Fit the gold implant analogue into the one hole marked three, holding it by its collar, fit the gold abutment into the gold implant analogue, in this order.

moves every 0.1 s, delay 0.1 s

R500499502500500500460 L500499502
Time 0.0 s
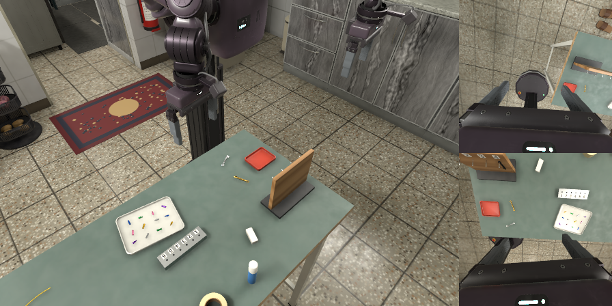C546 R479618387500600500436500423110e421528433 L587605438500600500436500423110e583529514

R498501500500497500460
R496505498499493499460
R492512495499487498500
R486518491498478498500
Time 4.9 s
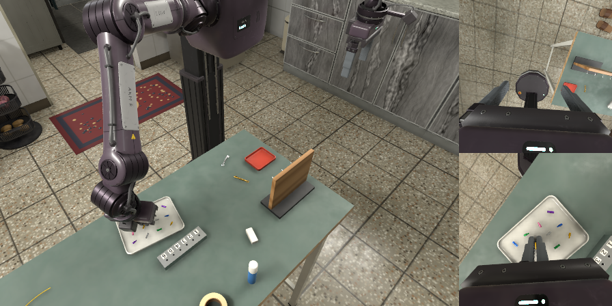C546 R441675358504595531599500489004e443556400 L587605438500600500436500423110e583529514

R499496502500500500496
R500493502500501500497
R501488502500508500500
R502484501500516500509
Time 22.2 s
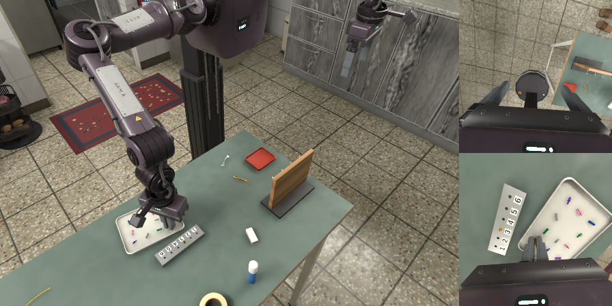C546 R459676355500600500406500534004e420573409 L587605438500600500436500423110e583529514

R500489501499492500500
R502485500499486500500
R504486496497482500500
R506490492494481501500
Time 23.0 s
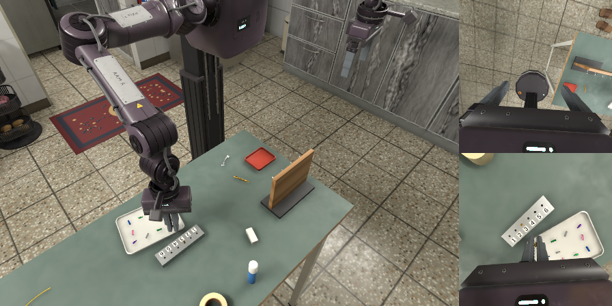C546 R464669348502599484401500487004e419569411 L587605438500600500436500423110e583529514

R515495479484470494500
R513495481486472493500
R510497486488478492500
R506500491491485493500
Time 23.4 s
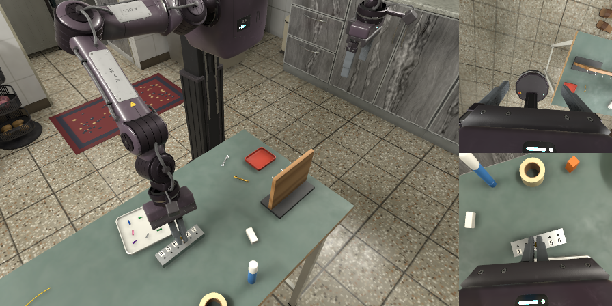C546 R470667338522592467417500444004e417565414 L587605438500600500436500423110e583529514

R503504496492492494500
R501506500493498494500
R500504502496500496500
hold
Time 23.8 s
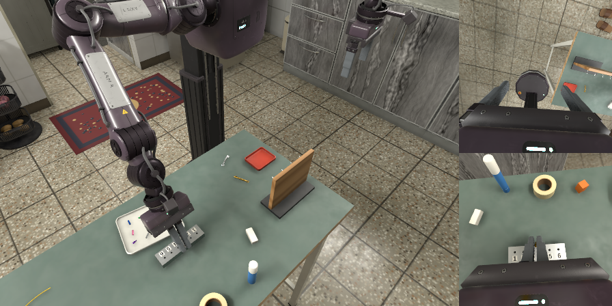C546 R472670335536584460426500433004e416563415 L587605438500600500436500423110e583529514

hold
hold
R499500502498500498500
R499501502495500495500
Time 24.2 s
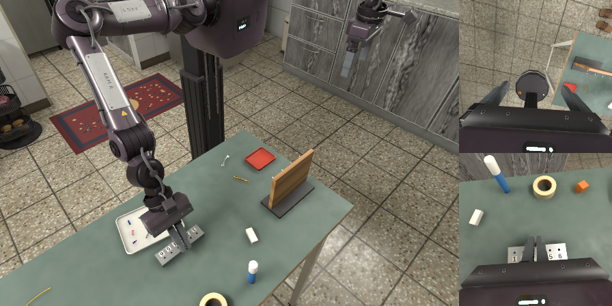C546 R472670335537583459426500433004e416563415 L587605438500600500436500423110e583529514

R499501502494500494500
R498501502494500495500
R499501502
R501501501
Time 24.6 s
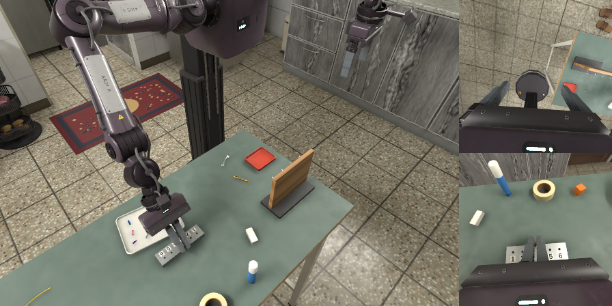C546 R472671336543577453426500433004e415563416 L587605438500600500436500423110e583529514

R502501500
R501501500500500500496
R501501500499500500497
hold
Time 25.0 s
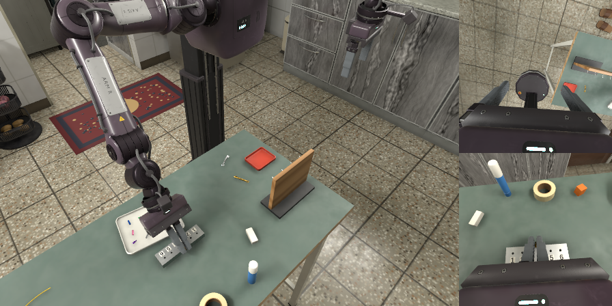C546 R472672335543577452426500433005e416564415 L587605438500600500436500423110e583529514

R500501501500500500509
R500502501
R500502502
R499501502
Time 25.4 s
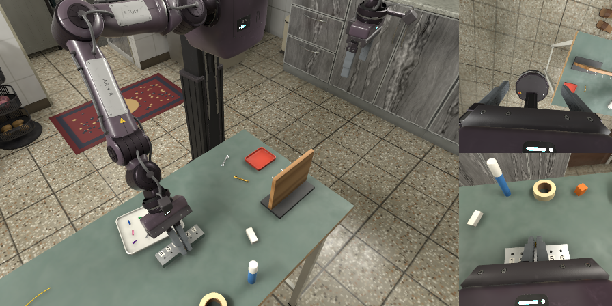C546 R473673335543577452426500433005e416564415 L587605438500600500436500423110e583529514

hold
hold
R500498501501500501500
R500496501502500501500
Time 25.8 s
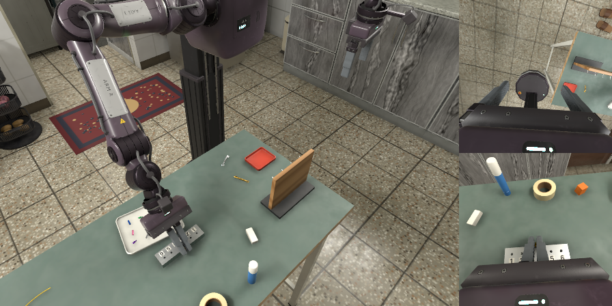C546 R472673335543577453426500433005e416564415 L587605438500600500436500423110e583529514

R501493500504500503500
R501490500506500505500
R500490502509500508500
R500491504513500511500
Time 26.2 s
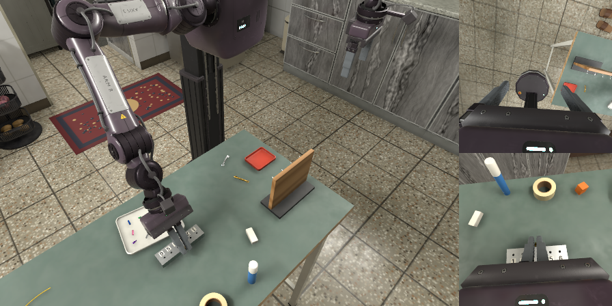C546 R472670335536584460426500433005e416564415 L587605438500600500436500423110e583529514

R500494506518500513500
R498497506520500513500
R498499507518499512500
R499500507514499509500
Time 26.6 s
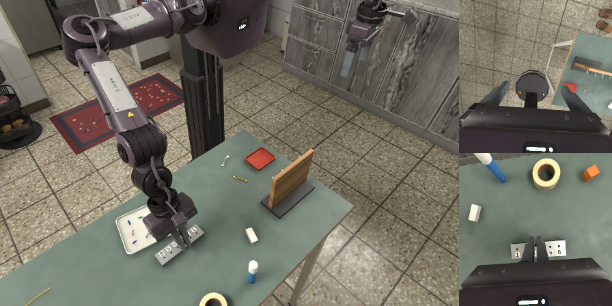C546 R472668337520597485426505433005e422575408 L587605438500600500436500423110e583529514

R499500507509499506500
R499500506507499505500
R499499505507500504500
R500500505507500504500
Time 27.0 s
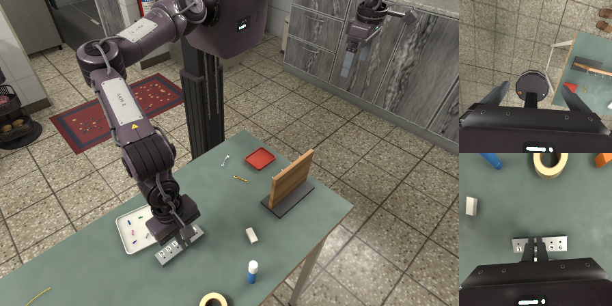C546 R472669338512599498426508434005e429584404 L587605438500600500436500423110e583529515

R501501505507499505500e524508489
R501501505507499505500e526499487
R500498503506499504500e524492489
R499499504505499504500e523491489
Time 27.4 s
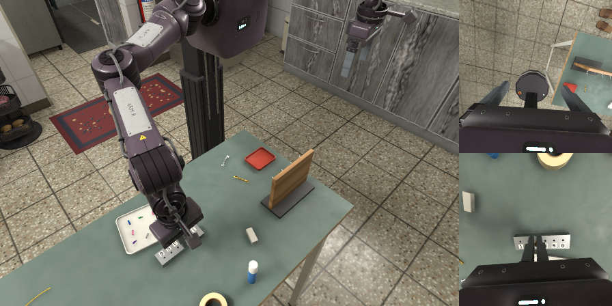C546 R472670340506599509426510433005e438584399 L587605438500600500436500423110e583529514

R498497503504500503500e520490491
R498497502502500502500
hold
hold
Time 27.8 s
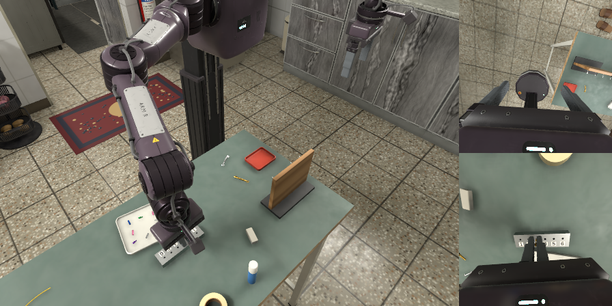C546 R471669340502599513426510433005e442581397 L587605438500600500436500423110e583529514

hold
hold
R500501503499497502504
R500502503497493505500e505496498
R500502503496492506500
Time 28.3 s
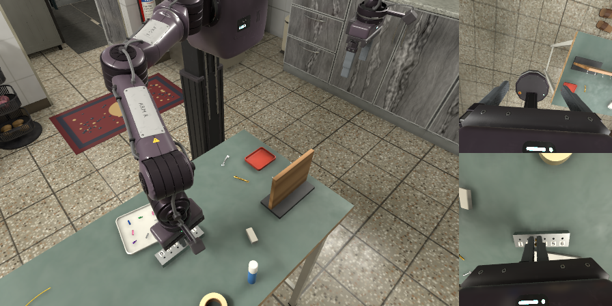C546 R471670340500599512428508431005e442580397 L587605438500600500436500423110e583529514

R501501503496492506500
R499501503
hold
hold
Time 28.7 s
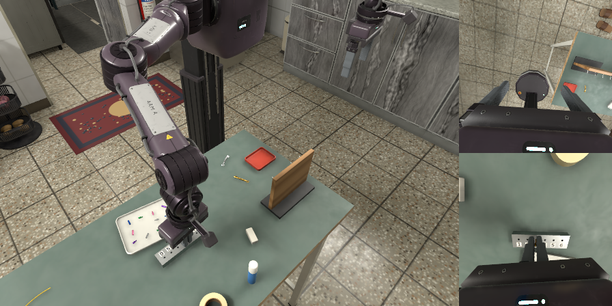C546 R472671341492599507434500425004e442580397 L587605438500600500436500423110e583529514

hold
hold
hold
R500499502500499500500
R500500502500498500500
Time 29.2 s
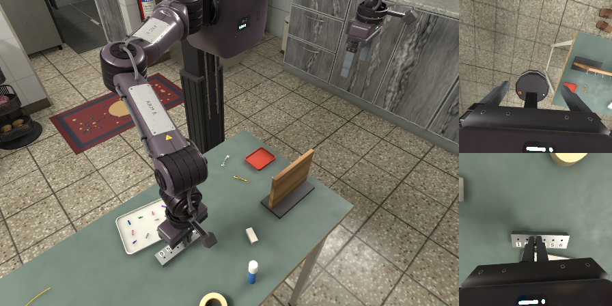C546 R471671341492599507434500425004e442580397 L587605438500600500436500423110e583529514

R500500502500497500500
R500500502
R500500502499498500500
R500501502499498500500
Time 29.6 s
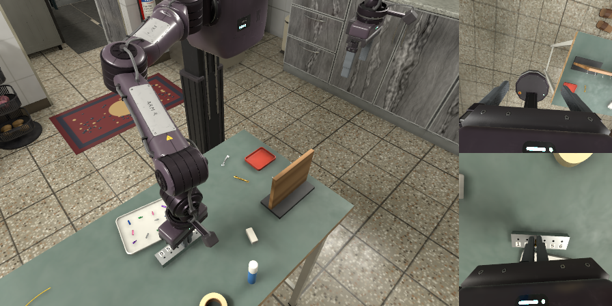C546 R471671341492599507437500422004e442580397 L587605438500600500436500423110e583529514

R500501502500497500500
R500500502500495500500
R500500502500493500500e504497499
R500500502500491500500
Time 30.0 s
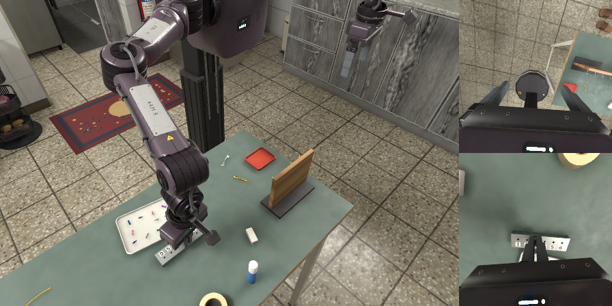C546 R472672341491599506441500419004e442580397 L587605438500600500436500423110e583529514

R500500502500493500500
R500500502500496500500
hold
hold
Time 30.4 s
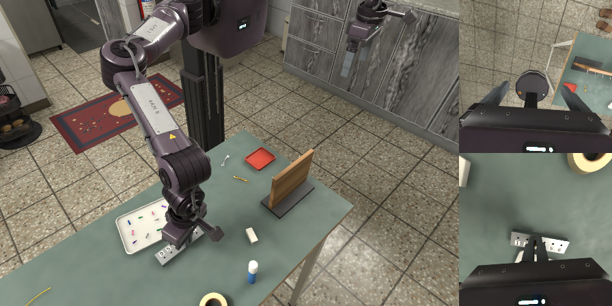C546 R472672341491599505449500414004e442579397 L587605438500600500436500423110e583529514

hold
R500500502500501500508
R500500501500502499500
R500500501500503499500
R499499501500504500500
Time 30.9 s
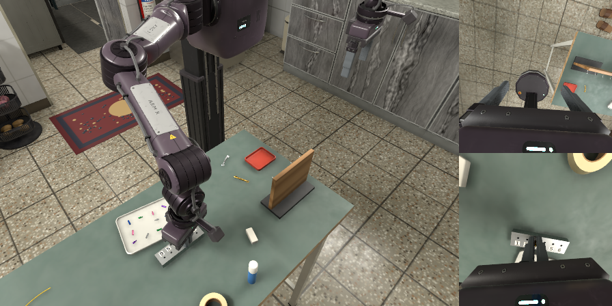C546 R472672341491599506448500415004e442579397 L587605438500600500436500423110e583529514

hold
R500499502
hold
hold
